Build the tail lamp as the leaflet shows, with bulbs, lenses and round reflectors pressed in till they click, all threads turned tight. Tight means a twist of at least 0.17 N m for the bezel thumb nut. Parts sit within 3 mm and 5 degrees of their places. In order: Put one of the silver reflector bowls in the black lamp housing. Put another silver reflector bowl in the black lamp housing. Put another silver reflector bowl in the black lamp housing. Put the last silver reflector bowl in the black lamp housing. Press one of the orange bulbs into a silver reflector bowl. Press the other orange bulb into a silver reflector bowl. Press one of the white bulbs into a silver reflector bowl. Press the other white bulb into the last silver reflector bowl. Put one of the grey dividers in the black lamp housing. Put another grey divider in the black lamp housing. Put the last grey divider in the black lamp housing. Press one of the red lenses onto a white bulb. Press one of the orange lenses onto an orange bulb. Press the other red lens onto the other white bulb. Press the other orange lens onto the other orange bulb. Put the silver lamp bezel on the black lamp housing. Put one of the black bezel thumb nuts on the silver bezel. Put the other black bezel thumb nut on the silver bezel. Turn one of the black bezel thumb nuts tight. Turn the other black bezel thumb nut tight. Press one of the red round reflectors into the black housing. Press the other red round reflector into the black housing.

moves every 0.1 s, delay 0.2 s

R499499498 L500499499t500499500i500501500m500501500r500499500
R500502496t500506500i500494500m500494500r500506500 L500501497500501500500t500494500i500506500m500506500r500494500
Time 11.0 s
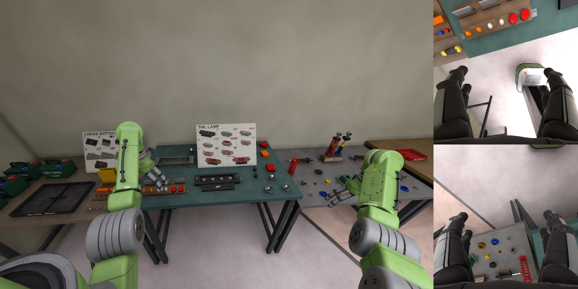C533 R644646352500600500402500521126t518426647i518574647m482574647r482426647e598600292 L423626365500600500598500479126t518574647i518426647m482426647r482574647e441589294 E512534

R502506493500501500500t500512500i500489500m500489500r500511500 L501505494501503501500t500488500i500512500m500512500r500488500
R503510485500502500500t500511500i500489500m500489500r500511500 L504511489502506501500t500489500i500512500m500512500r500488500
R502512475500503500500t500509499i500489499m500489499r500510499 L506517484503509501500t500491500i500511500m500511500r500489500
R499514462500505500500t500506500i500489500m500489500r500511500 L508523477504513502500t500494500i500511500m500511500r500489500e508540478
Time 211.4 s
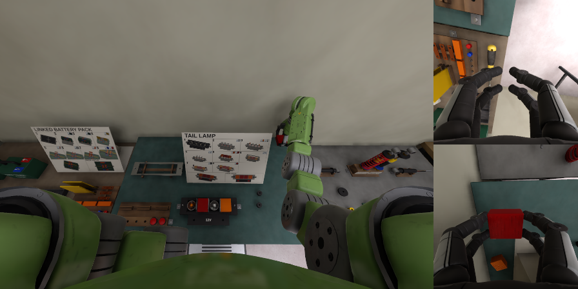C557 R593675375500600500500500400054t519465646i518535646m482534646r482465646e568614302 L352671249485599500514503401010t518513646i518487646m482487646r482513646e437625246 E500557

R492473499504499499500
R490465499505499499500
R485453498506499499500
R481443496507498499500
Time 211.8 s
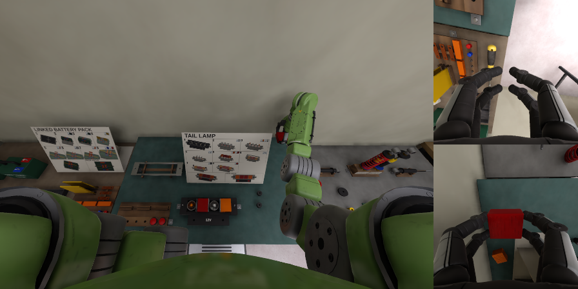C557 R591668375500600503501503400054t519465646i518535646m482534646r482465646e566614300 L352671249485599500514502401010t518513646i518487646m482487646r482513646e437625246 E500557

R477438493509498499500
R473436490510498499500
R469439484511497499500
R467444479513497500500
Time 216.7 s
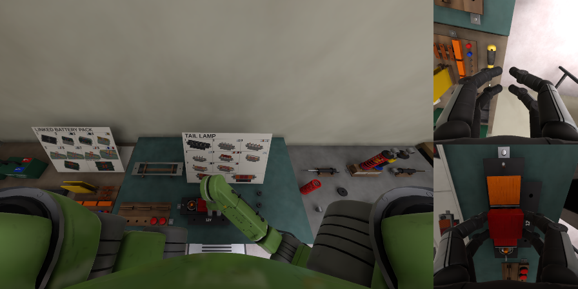C557 R497683289500600501501501400053t519465646i518535646m482534646r482465646e555638242 L352672249485599500514503401010t518513646i518487646m482487646r482513646e437626247 E500557

R502502500499499493500
R501503500499500495500
R500504500
R500503500
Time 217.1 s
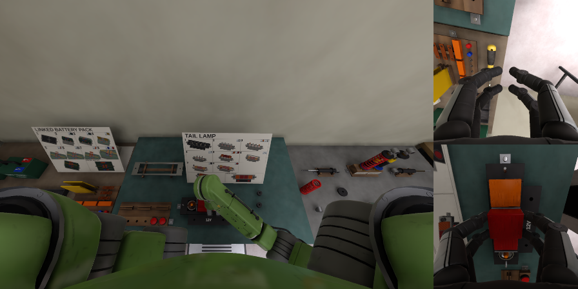C557 R497683290510600500501500400053t519465646i518535646m482534646r482465646e552637244 L352672249485599500514503401010t518513646i518487646m482487646r482513646e437626247 E500557

R499501500
R498499500
R498499499
R500501499501500503500
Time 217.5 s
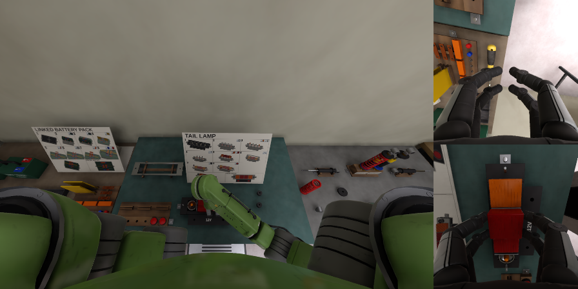C557 R497685290511599500501500400053t519465646i518535646m482534646r482465646e551637245 L352672249485599500514503401010t518513646i518487646m482487646r482513646e437626247 E500557

R502502500501500506500
R503502500500500508500
R504502499500500508500
R503502499500500505500
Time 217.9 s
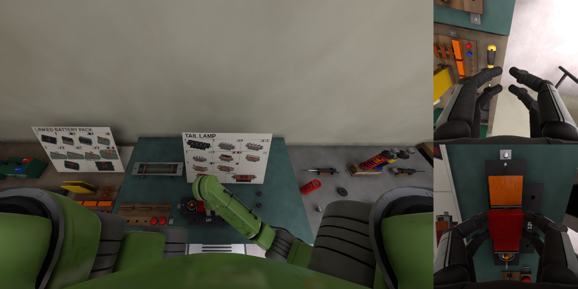C557 R496685290509600501501501400053t519465646i518535646m482534646r482465646e552638244 L352672249485599500514503401010t518513646i518487646m482487646r482513646e437626247 E500557

R502502500
R501503500
R501504500
R501504500
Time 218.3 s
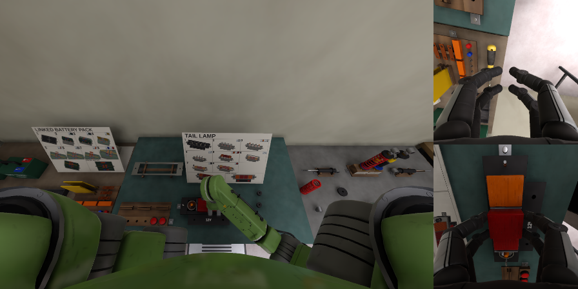C556 R497686290500600500501500400053t519465646i518535646m482534646r482465646e555639242 L352672249485599500514503401010t518513646i518487646m482487646r482513646e437626247 E500557

R501504499
R501505499
R501505500
R501505500
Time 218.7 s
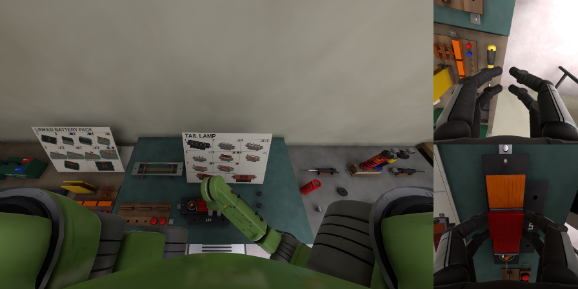C557 R497688290500600500501500400053t519465646i518535646m482534646r482465646e555640241 L352672249485599500514503401010t518513646i518487646m482487646r482513646e437626247 E500557

R501505500
R501505499
R501505499
R501503500
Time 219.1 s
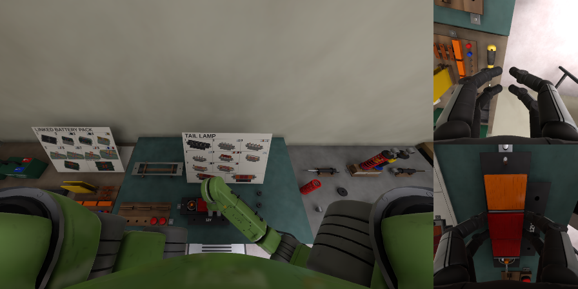C557 R497690290500600500501500400053t519465646i518535646m482534646r482465646e555640241 L352672249485599500514503401010t518513646i518487646m482487646r482513646e437626247 E500557

hold
hold
R501503500
R502505499
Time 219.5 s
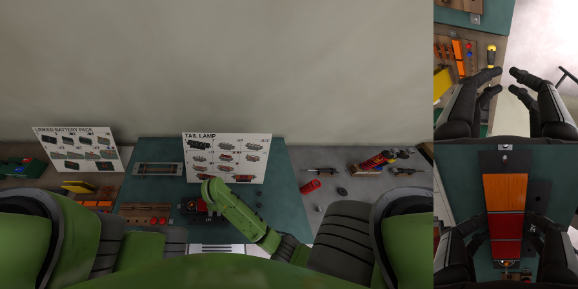C556 R497691290500600501501501400053t519466646i518535646m482534646r482465646e556640241 L352672249485599500514503401010t518513646i518487646m482487646r482513646e437626247 E500557

R503508499
R503511498
R504513498
R504514497
hold
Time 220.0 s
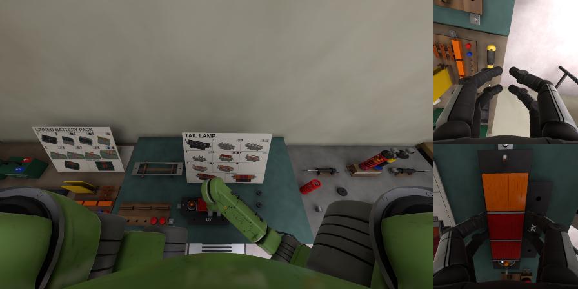C556 R497692290499600501501501400053t519465646i518535646m482534646r482465646e556640241 L352672249485599501514503401010t518513646i518487646m482487646r482513646e437626247 E500557

R505514498
R505515498
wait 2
R505514498t500516497i500477495m500477495r500523495
Rt500502500i500497500m500498500r500503500
R505513498t500499500i500501500m500501500r500499500
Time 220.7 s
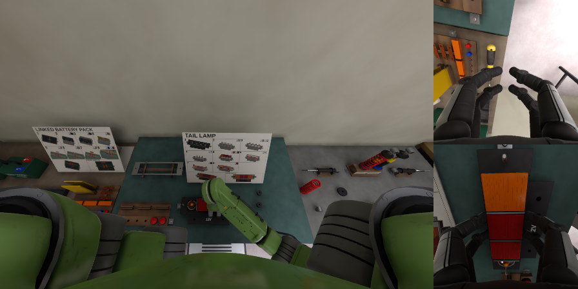C556 R497692290499600502501502400053t519465646i518534645m482534645r482465646e556641241 L352672249485599501514503401010t518513646i518487646m482487646r482513646e437626248 E500557

R505511498t500499500i500501500m500501500
R502498499t500499500i500502500m500502500r500500501
R502490498t500499500i500502501m500502501r500499501
R503476500t500493500i500509501m500509501r500493500
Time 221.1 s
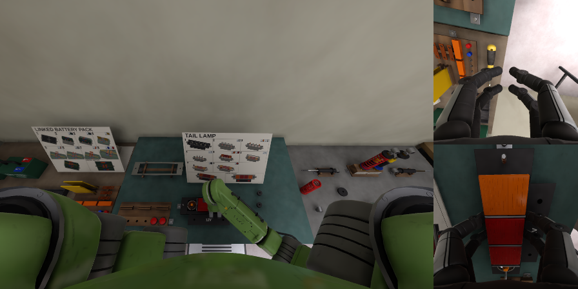C557 R497694289500600501501501400057t519462646i518536645m482535645r482462646e557641240 L352672249485599500514503401010t518513646i518487646m482487646r482513646e437626247 E500557

R505464504501501501500t500490501m500509501r500491500
R511458513503503501500t500493501r500493500
R518455523506505502500t499498500i500503500r500498500
R527457534508508503500
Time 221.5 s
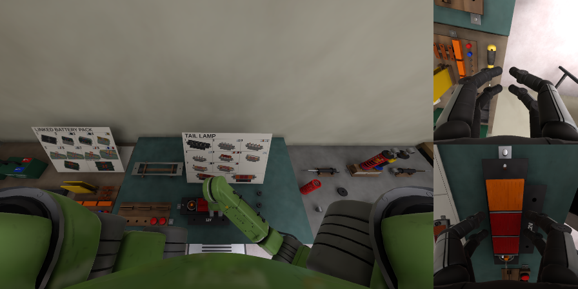C557 R498685290499600501501501400071t519456646i518543647m482542646r482456646e556639240 L352672249485599500514503401010t518513646i518487646m482487646r482513646e437626247 E500557

R534460542510510504500m500501500
R537461546512510505500
R538461547512511504500
R537459546512512503500
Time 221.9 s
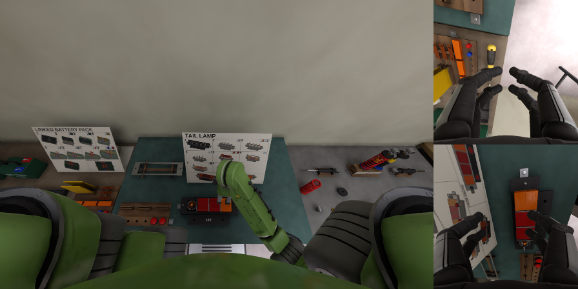C557 R509666304494599513490512401076t518454646i518545647m482545647r482454646e554635239 L352672249485599500514503401010t518513646i518487646m482487646r482513646e437626247 E500557

R535457546512512503500
R533456546511512502500
R532455545511513502500
R529456547510514502500
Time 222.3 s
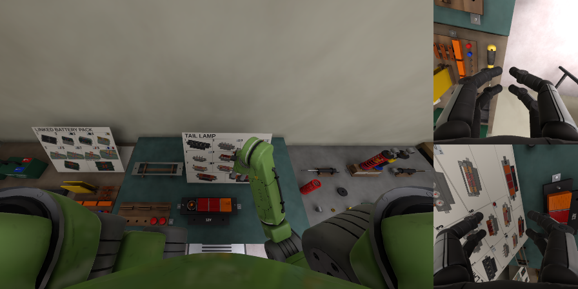C557 R524648325491595530472527408076t518454646i518545647m482546647r482454646e549633246 L352672249485599500514503401010t518513646i518487646m482487646r482513646e437626247 E500557

R526459549508514503500
R522465548505514504500
R517471546503514504500
R512478540502512504500
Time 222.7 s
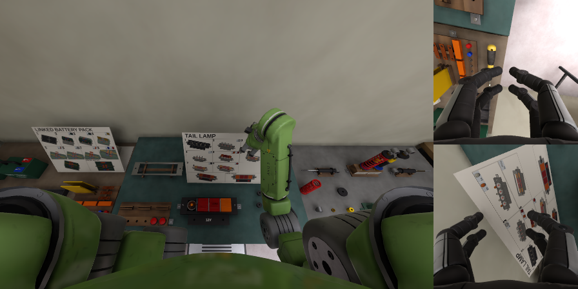C557 R535632343495590543456536418076t518454646i518545647m482546647r482454646e547627263 L352672249485599500514503401010t518513646i518487646m482487646r482513646e437626247 E500557

R508484533501510504500
R505490524501508503500
R503493515501505502500
R502496507500503501500
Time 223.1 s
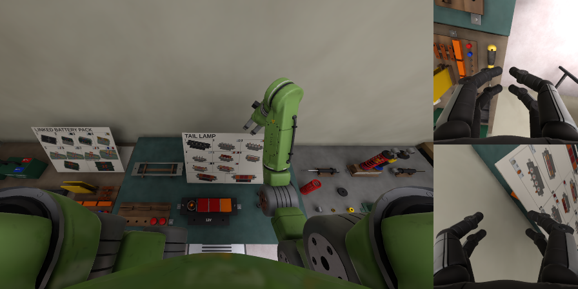C557 R541620361497589546439535429076t518454646i518545647m482546647r482454646e547619281 L352672249485599500514503401010t518513646i518487646m482487646r482513646e437626246 E500557

hold
hold
Re500495491
hold
